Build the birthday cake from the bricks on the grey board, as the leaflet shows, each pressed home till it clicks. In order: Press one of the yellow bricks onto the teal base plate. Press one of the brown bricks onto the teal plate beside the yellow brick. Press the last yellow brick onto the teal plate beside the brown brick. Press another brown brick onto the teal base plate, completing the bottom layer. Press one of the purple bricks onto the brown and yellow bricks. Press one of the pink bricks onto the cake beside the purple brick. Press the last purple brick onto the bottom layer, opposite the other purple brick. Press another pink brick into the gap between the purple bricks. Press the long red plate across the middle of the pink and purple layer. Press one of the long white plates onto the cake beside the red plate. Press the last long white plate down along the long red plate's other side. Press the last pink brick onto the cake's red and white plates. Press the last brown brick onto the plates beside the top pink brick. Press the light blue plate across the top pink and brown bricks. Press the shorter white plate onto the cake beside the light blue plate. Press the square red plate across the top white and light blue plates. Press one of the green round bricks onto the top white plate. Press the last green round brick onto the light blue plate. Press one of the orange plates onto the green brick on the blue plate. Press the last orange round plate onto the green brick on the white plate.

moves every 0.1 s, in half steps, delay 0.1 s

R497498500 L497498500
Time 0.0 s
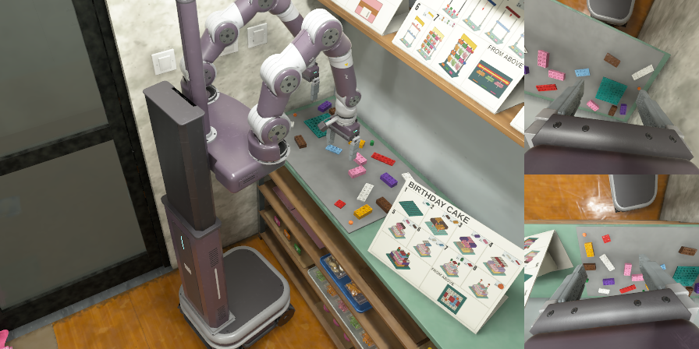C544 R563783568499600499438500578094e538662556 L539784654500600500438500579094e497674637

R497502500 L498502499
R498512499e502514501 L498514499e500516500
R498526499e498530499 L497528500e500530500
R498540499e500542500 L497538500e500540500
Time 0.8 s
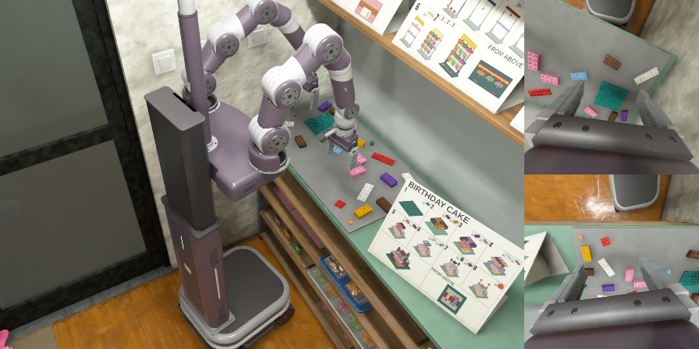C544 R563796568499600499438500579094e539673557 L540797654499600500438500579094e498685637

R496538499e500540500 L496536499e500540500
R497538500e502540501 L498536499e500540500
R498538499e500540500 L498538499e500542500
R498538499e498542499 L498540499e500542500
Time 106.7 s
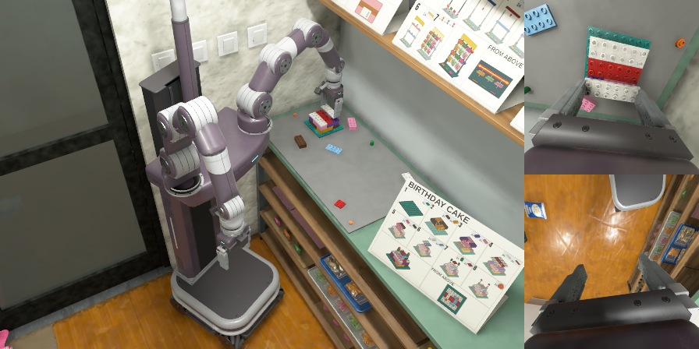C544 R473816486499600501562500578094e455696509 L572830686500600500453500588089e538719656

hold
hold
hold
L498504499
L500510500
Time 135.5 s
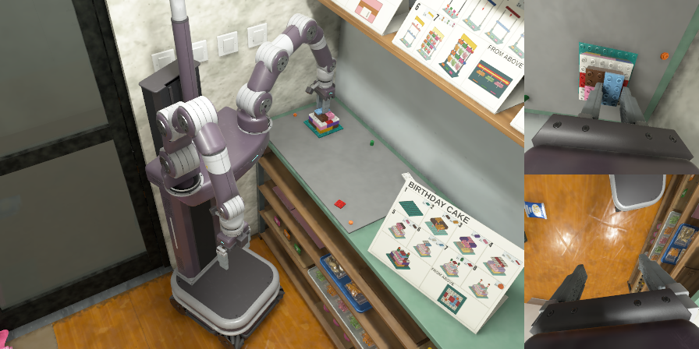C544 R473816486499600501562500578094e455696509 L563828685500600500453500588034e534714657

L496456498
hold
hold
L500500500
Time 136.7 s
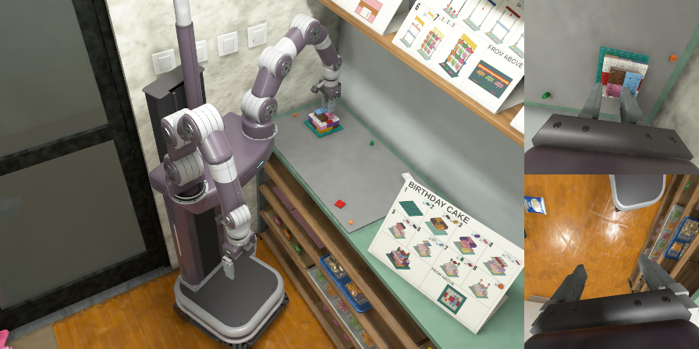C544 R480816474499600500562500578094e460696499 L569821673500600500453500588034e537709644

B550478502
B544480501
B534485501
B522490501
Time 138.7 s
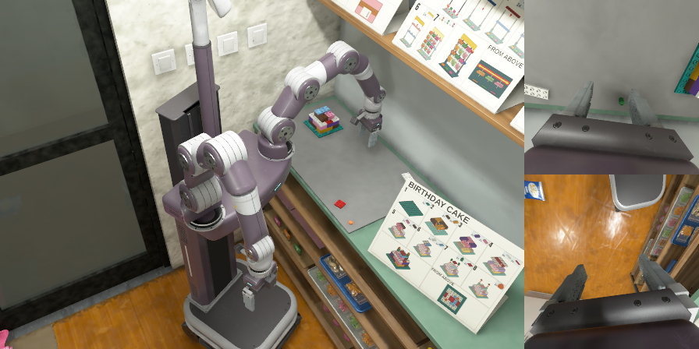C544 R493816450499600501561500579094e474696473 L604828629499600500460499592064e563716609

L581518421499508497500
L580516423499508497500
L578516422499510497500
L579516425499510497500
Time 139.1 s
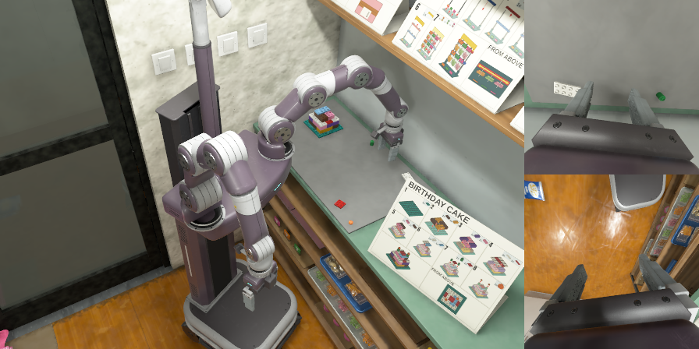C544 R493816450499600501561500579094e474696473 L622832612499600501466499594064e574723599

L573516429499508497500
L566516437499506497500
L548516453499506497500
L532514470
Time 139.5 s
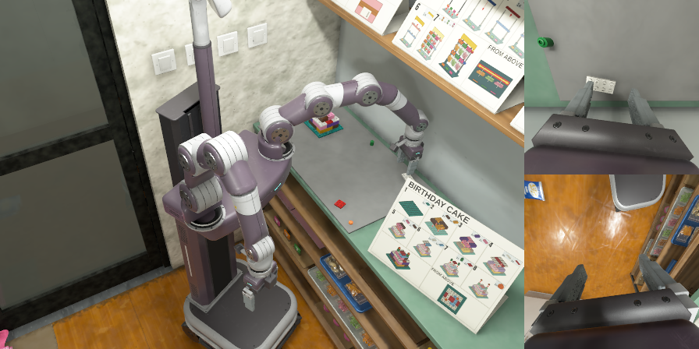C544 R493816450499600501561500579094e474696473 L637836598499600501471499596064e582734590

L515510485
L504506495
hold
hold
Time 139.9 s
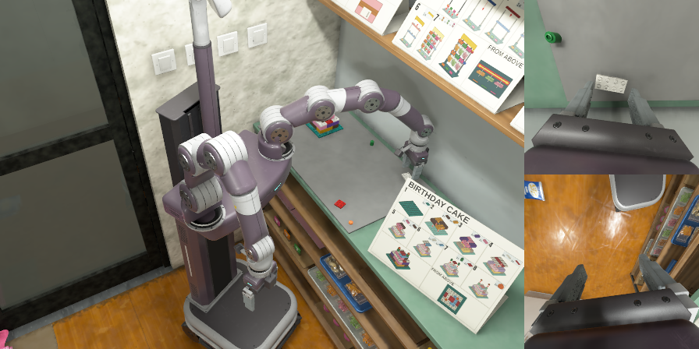C544 R493816450499600501561500579094e474696473 L640839595500600500472500596064e584740588

hold
hold
hold
L497496501
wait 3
L498512499500502500500
L498526499500504500500
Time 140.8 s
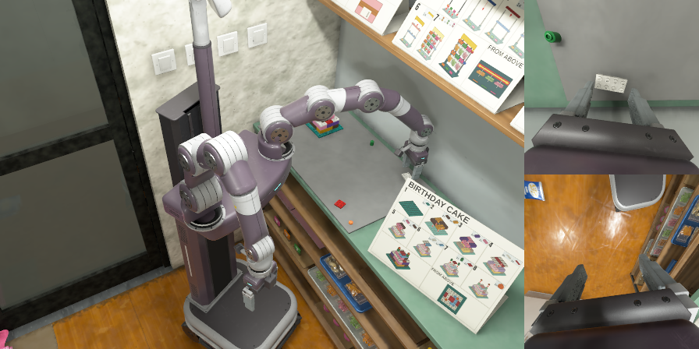C544 R493816450499600501561500579094e474696473 L640838595500600500472500596064e584740588

L498530499
L498524499
L498516499
L498504499500500500495
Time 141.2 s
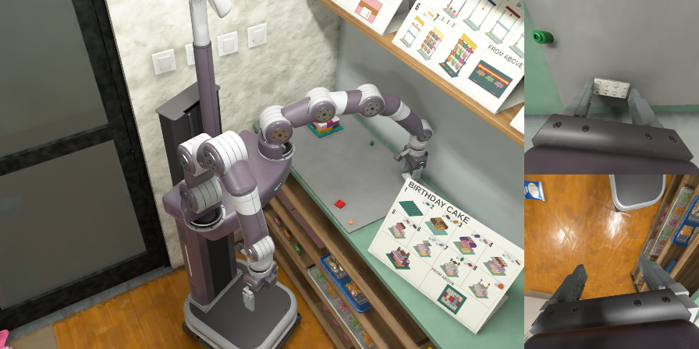C544 R493816450499600501561500579094e474696473 L640845595500600500474500597064e585745588

L496502498
L496502498
L498502499
hold
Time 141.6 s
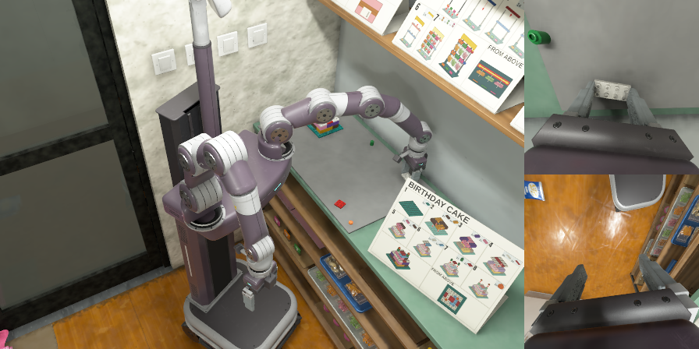C544 R493816450499600501561500579094e474696473 L640846595500600500474500597059e586746588

hold
L497498501500500500487
hold
hold
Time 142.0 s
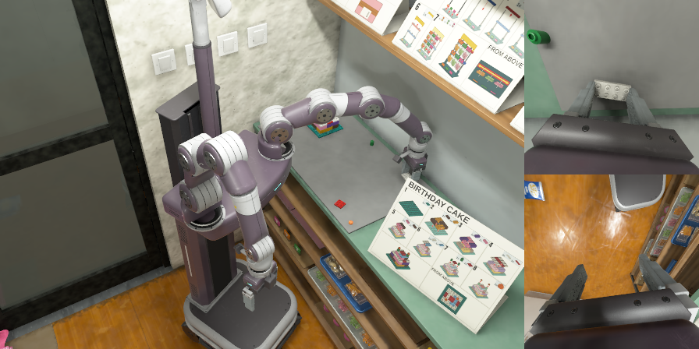C544 R493816450499600501561500579094e474696473 L640846595499600500474500597057e586746588

hold
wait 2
L497480501
L494464504498502499500
L479460519498510499500
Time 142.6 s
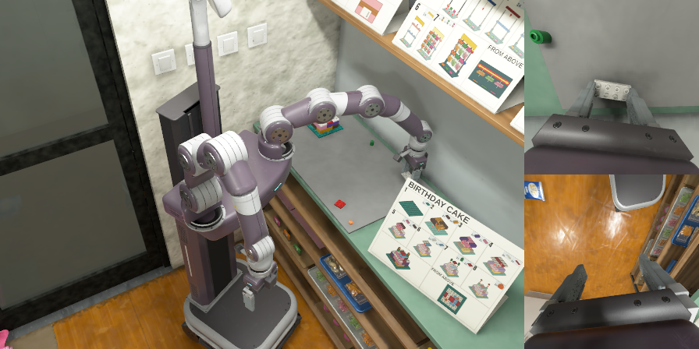C544 R493816450499600501561500579094e474696473 L640844595500600500474500597057e585745588

L461468540500518500500
L441474564502528501500
L425478579502538501500
L420478588500540500500
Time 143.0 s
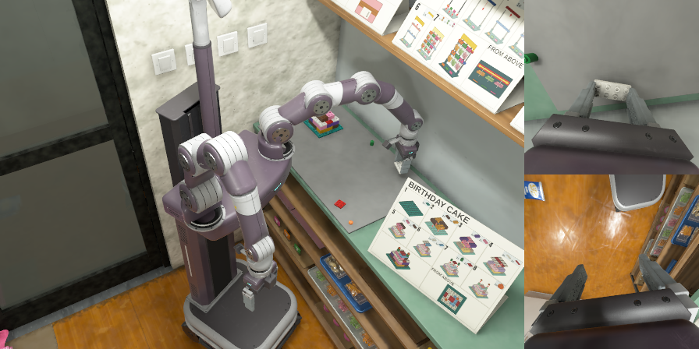C544 R493816450499600501561500579094e474696473 L631838606500600500491500600057e581735593

L418478591501542503500
L419478590501542503500
L420480588502540501500
L420480588502540501500
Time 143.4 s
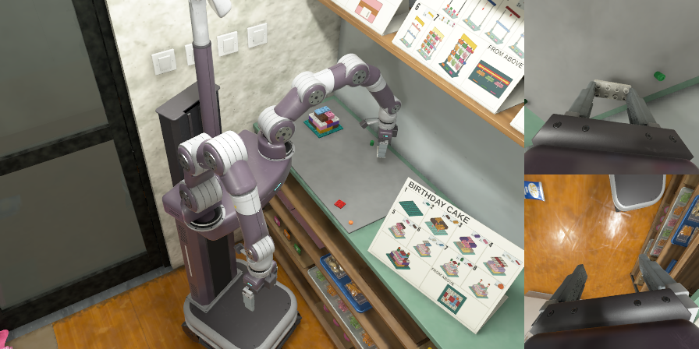C544 R493816450499600501561500579094e474696473 L614834625501600499522501598057e572725605

L419478590502542501500
L417480589501542503500
L420480588501540503500
L419478590502540501500
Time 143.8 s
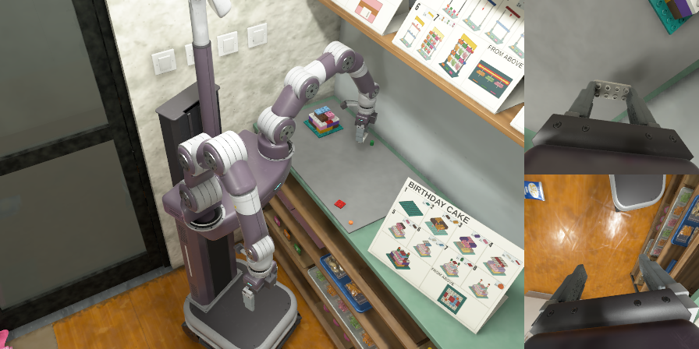C544 R493816450499600501561500579094e474696473 L597830644501600499550501586057e562720616

L419478590502542501500
L418478591504542502500
L420480588504540502500
L427484580501536503500
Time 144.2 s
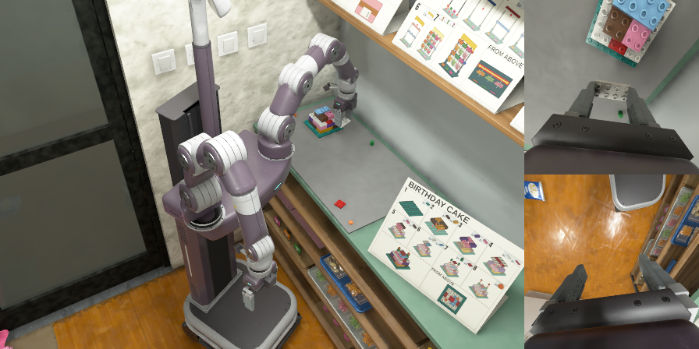C544 R493816450499600501561500579094e474696473 L581825663501600500574500567057e551717626

L435488572501534503500
L451492555502526501500
L465496537502518501500
L481500518
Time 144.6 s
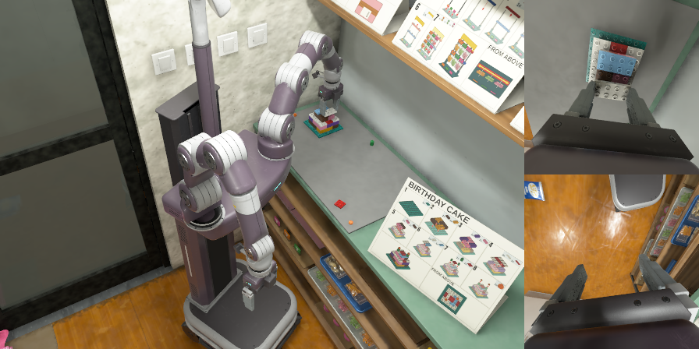C544 R493816450499600501561500579094e474696473 L568824677500600499587500549057e542718633

L494502504
hold
hold
L500498500
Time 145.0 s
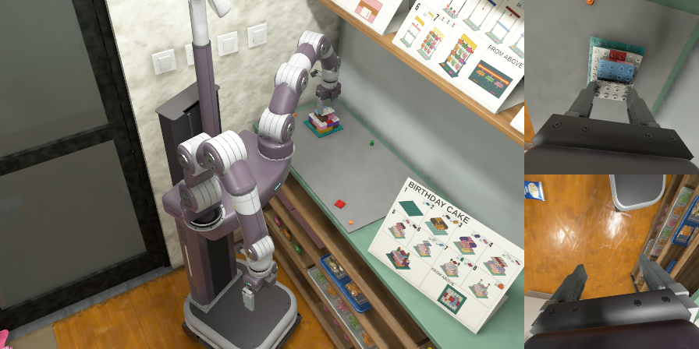C544 R493816450499600501561500579094e474696473 L567824678500600500588500547057e541719634

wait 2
L501504498
L503510497
L501510498
L498510499
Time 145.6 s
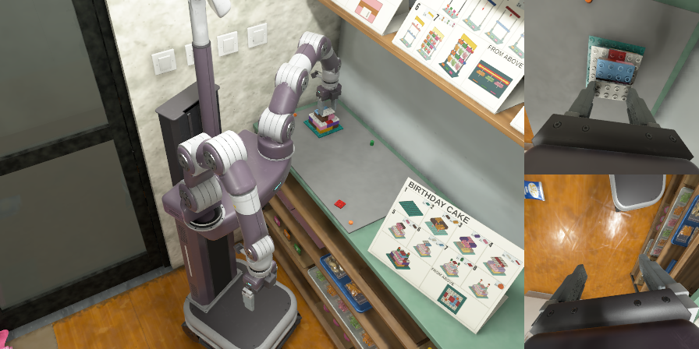C544 R493816450499600501561500579094e474696473 L568826678500600500588500547057e542720635

L498506499
L497502501
L497500501
L498502499
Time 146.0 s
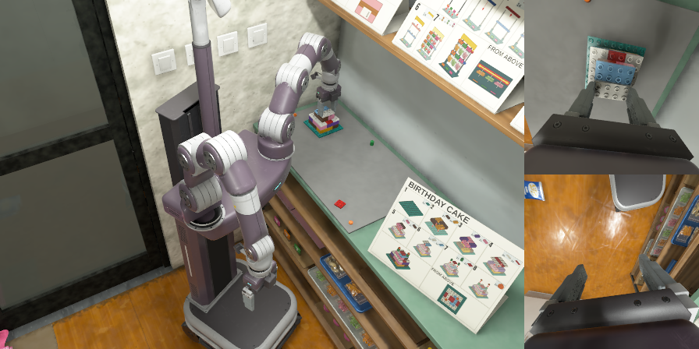C544 R493816450499600501561500579094e474696473 L568827679500600500588500547057e542721635

hold
hold
hold
L496500498
L495500496
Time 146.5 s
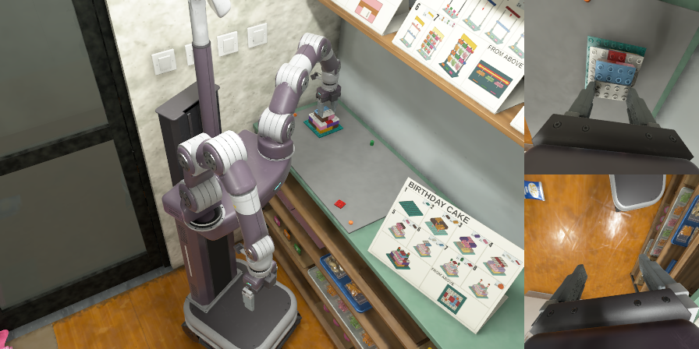C544 R493816450499600501561500579094e474696473 L567828679500600500588500547057e542721636

hold
hold
L496500498
L498502499
L498510499
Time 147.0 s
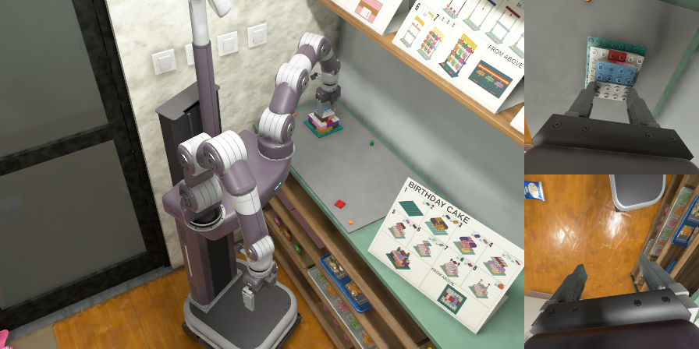C544 R493816450499600501561500579094e474696473 L567828679500600500588500547057e542721636

L498518499
L498524499
L498530499
L498532499
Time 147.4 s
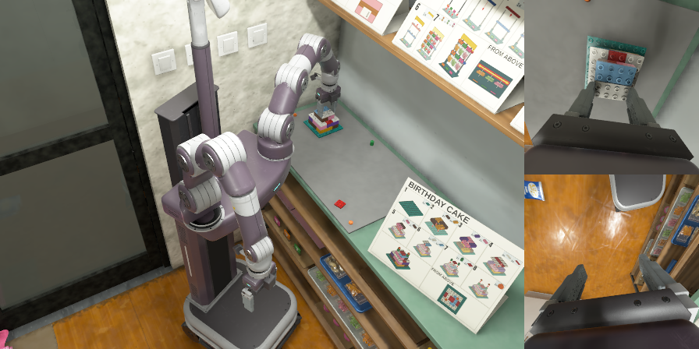C544 R492817450499600501561500579094e474696473 L567829679501600501588499547057e542722636

hold
hold
L498512499
L498502499500500500510
L498498499500500500509
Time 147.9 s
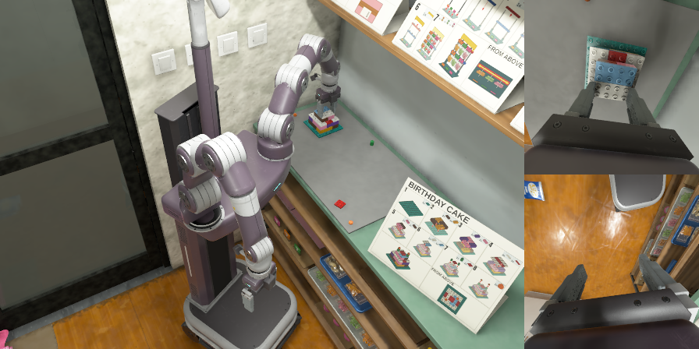C544 R493817450499600501561500579094e474696473 L567829679500600500588500547057e542723636

L498498499
hold
hold
hold
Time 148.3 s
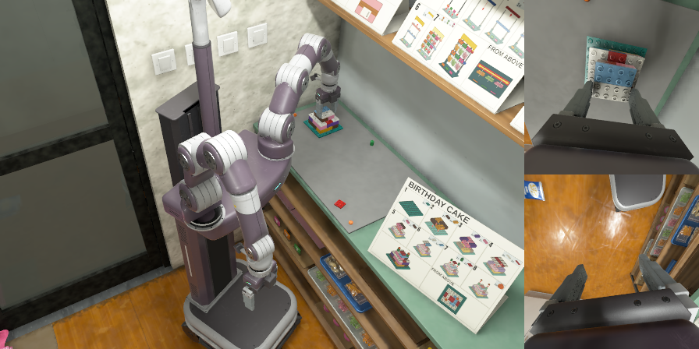C544 R493816450499600501561500579094e474696473 L567829679500600500588500547066e542722636

hold
hold
hold
L499498497
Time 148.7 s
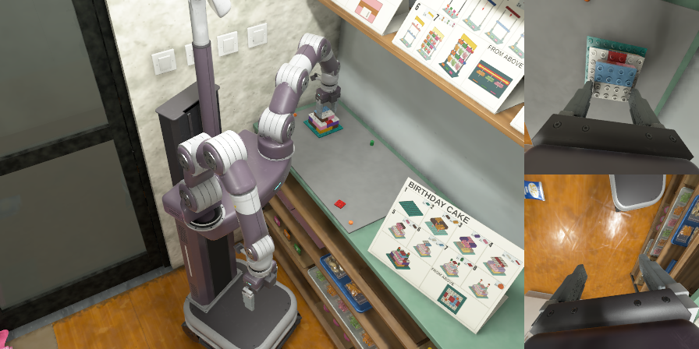C544 R493816450499600501561500579094e474696473 L567829679500600500588500547066e542722636

hold
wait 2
L499482497
L499466493
L500468470500498500500
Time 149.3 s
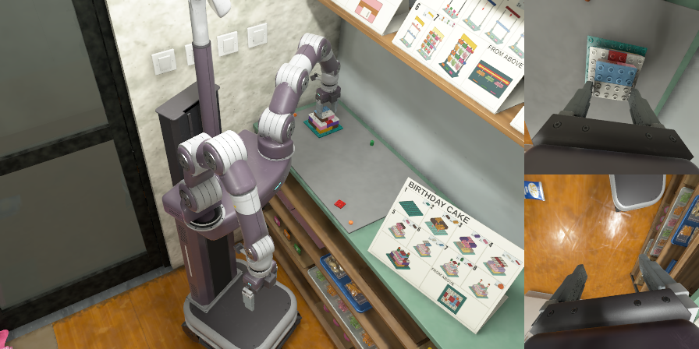C544 R493816450499600501561500579094e474696473 L567828679500600500588500547066e542721635

L501482442500496500466
L500498411500492500500
L502510388498490499500
L502514377498490499500
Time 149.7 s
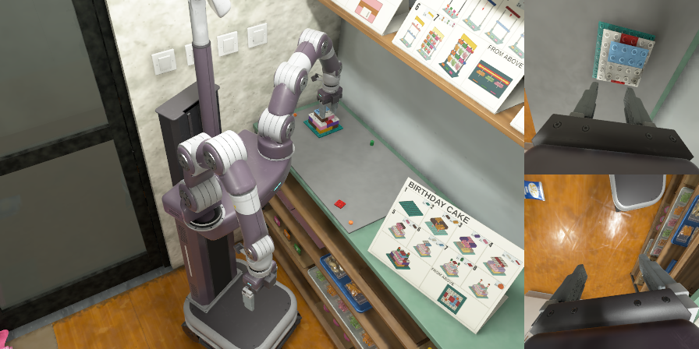C544 R493816450499600500561500579094e474696473 L567824667500600501587499550033e542713628

L500514376497490501500
L500514376497490501500
L500514376498490499500
L500514376498490499500
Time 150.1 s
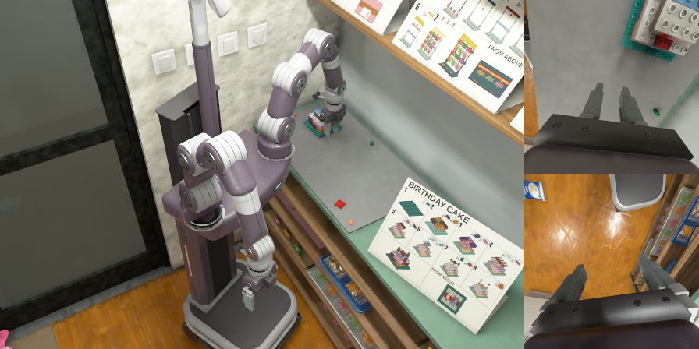C544 R493816450499600500561500579094e474696473 L568827641500600500583500556032e545708617

L501514374498490499500
L502514377498490499500
Re499500502 L502514377498490499500e535498437
L501514374498490499500
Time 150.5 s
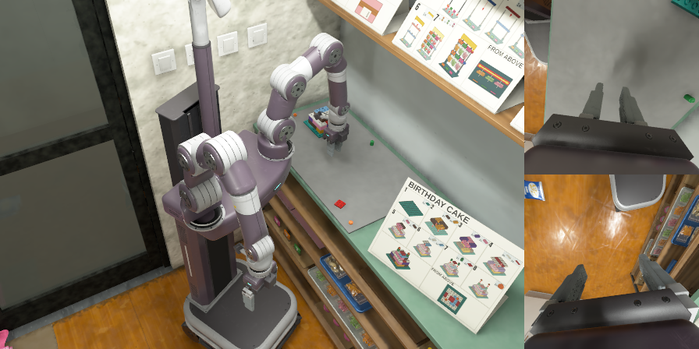C544 R493816450499600500561500579094e474696473 L568830615500600501578499563032e550706603

Re501500498 L500514376498490499500e522508418
Re502500496 L501514374498488499500e502514408
L501514374498488499500
L499516383496490498500
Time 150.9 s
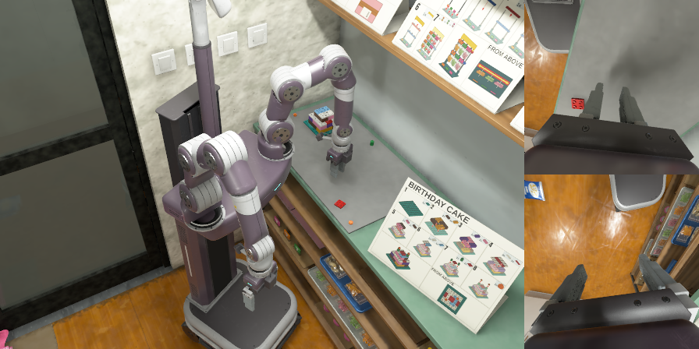C544 R493816450499600500561500579094e474696473 L568833589500600501573499569032e554707586

L498516397496492500500
L498516423497494501500
L503512447
L503508473
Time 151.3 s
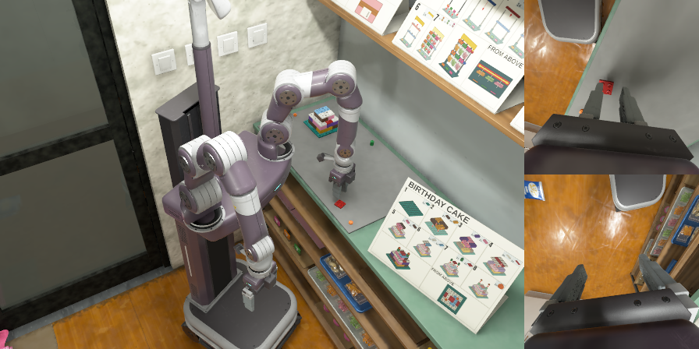C544 R493816450499600501561500579094e474696473 L567837567500600500568500573032e558710569

L502504490
hold
hold
L500498500500498500500
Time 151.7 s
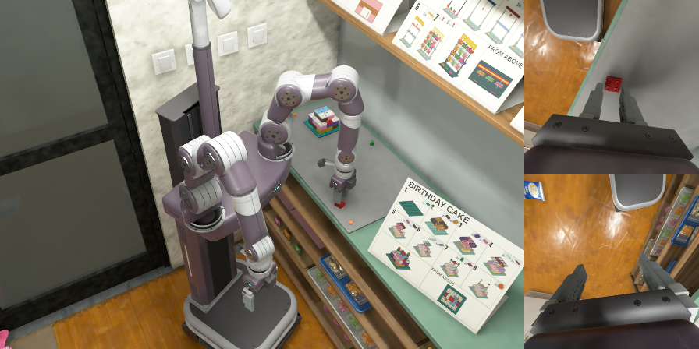C544 R493816450499600501561500579094e474696473 L568839564500600500568500573032e558712566

L500498500
hold
hold
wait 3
L498500504
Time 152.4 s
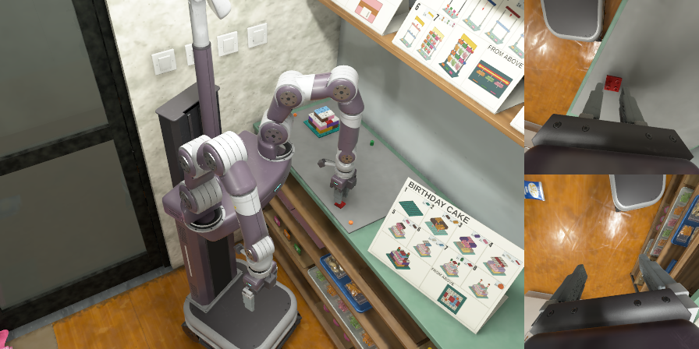C544 R493816450499600501561500579094e474696473 L568839564500600500567500574032e558712566

hold
hold
hold
Re499500502 L499512502500504500500e523510497
L501524503500506500500e535522495
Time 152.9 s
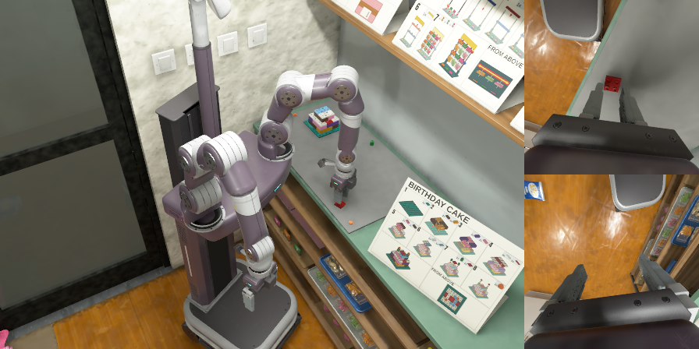C544 R493816450499600501561500579094e474696473 L568839564500600500567500574032e559712567

Re500500500 L501530503e535528495
L499526502e523526497
L499516502e512516498
L497506501501500498495e504508500
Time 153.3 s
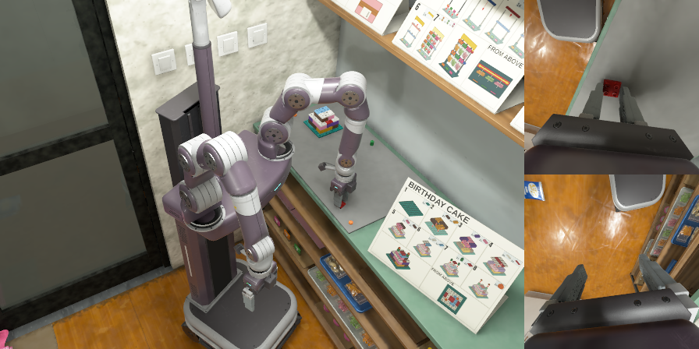C544 R493817450499600501561500579094e474696473 L569845564499600500569500572032e565717566

L497502501e503504499
L498504499e504506500
Le502504501
hold
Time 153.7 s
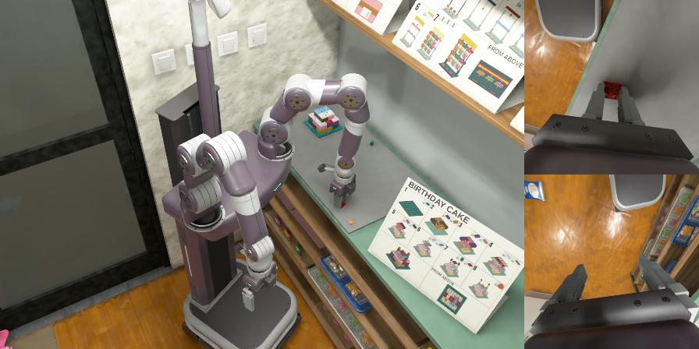C544 R493816450499600501561500579094e474696473 L568846565500600500569500572026e566719565

hold
hold
L500502500498500499487
hold
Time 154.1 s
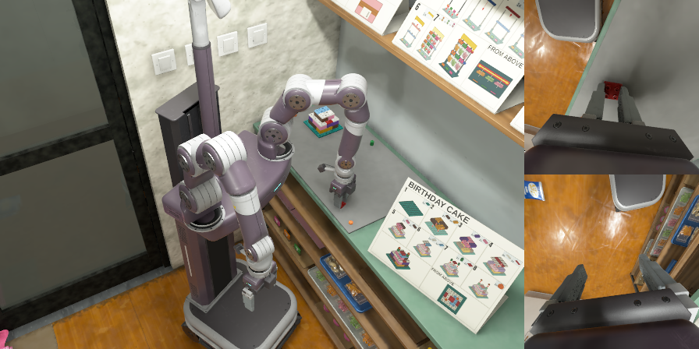C544 R493816450499600501561500579094e474696473 L568846565500600500569500572026e566719565

hold
hold
hold
L497502501500500500500
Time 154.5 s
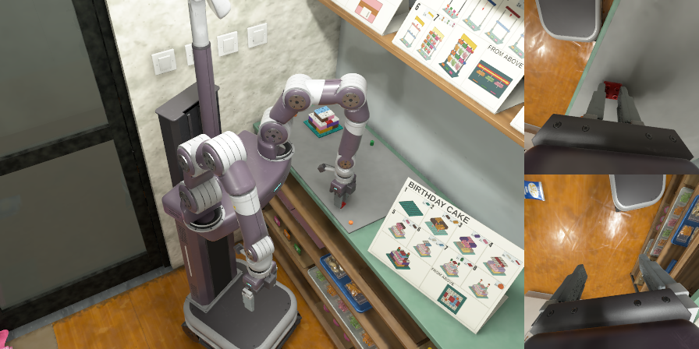C544 R493816450499600501561500579094e474696473 L569846564500600500569500572025e566719566

hold
hold
L497486501
L498468506
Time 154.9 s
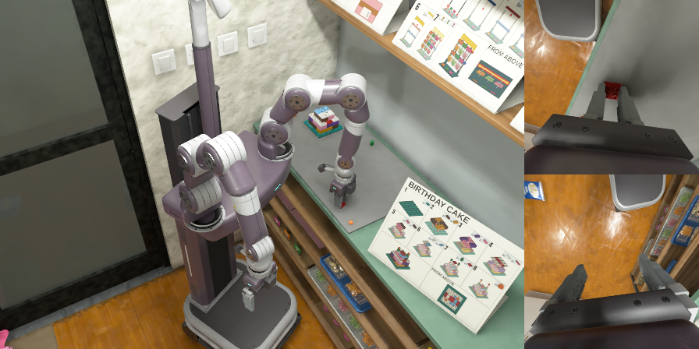C544 R493816450499600501561500579094e474696473 L568846564500600500569500572025e566719565

L498462530500502500500
Re499500502 L496468561500504500500e496470555
Re498500504 L495474594500508500500e503474581
L497476616502510501500
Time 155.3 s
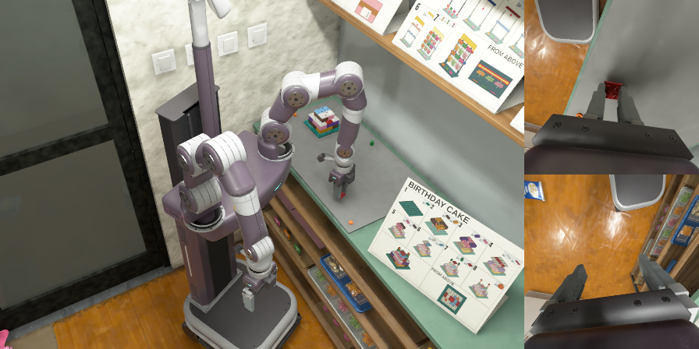C544 R493816450499600501561500579094e474696474 L568839573500600499571500570025e563712572

L497476627502508501500
L496474628504508502500
L498472629504510502500e446482586
L500470628502510501500e434486570
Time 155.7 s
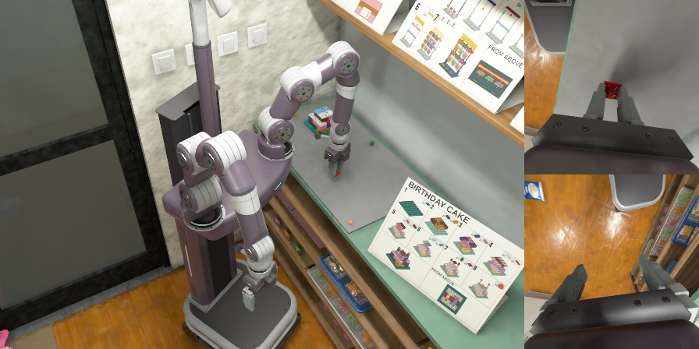C544 R493816450499600501561500579094e474696474 L567835599500600499576500565025e561708595

Re505496493 L501468626501510498500e454492533
L493472630503510499500
L493476630502510501500
L494478628502510501500
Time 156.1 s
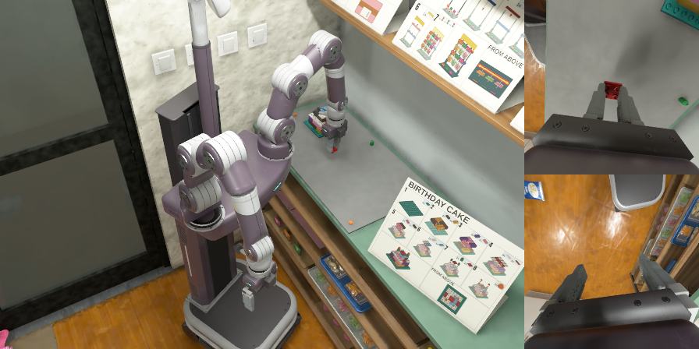C544 R493816450499600501561500579094e474696473 L567829626501600499580500559025e549706610

L494476628504508502500
L494476628504508502500
L494476628502510501500
L493476625502510501500
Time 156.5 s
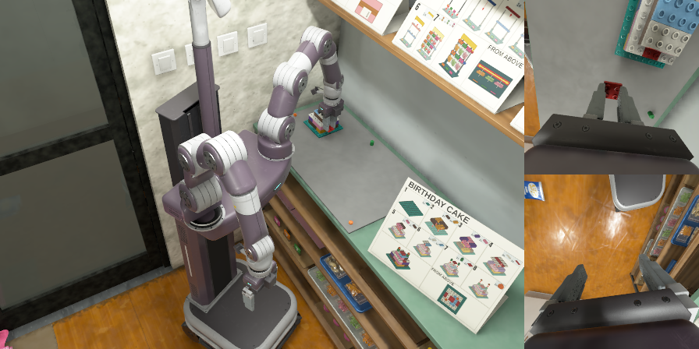C544 R493816450499600501561500579094e474696473 L566824653500600499584500554025e543708622

L494484617502510501500
L494494602503508499500
L496498576503506499500
L498496551
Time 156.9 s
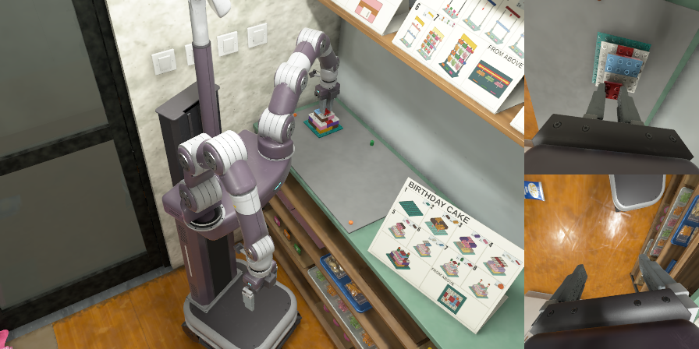C544 R493816450499600501561500579094e474696473 L565822677500600499588500548025e540715633

L500498526
L501502509
hold
L499500497
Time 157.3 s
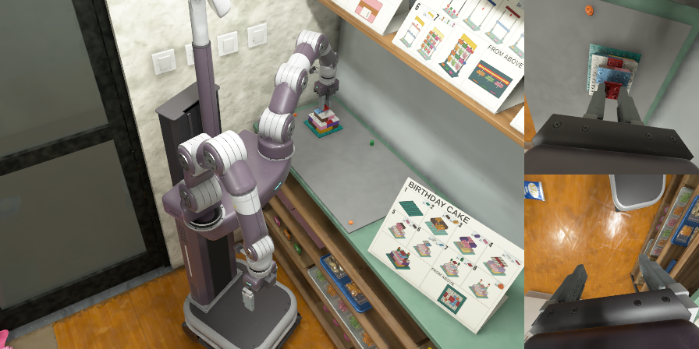C544 R493816450499600501561500579094e474696473 L565823682500600500588500547025e540719636

hold
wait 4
L502498496
hold
L499498497
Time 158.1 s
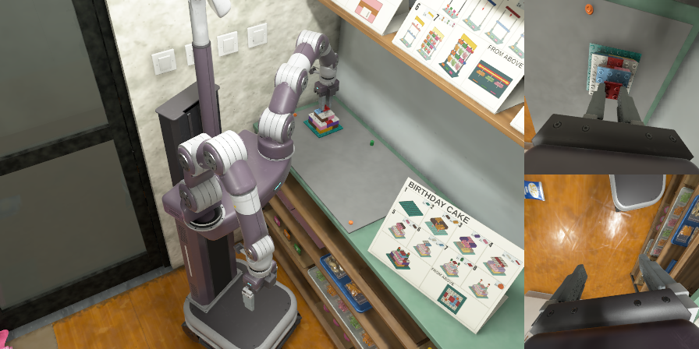C544 R493816450499600501561500579094e474696473 L566823682500600500588500547025e540719636

hold
hold
L498504499
L498510499
L498512499
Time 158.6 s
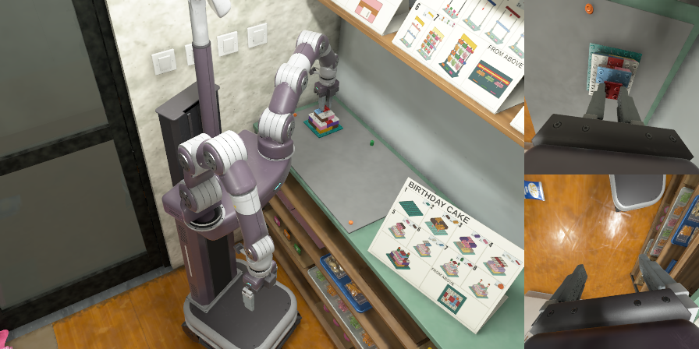C544 R493816450499600501561500579094e474696473 L566824682500600500588500547025e540719636

L498510499
L498508499
L498504499
hold
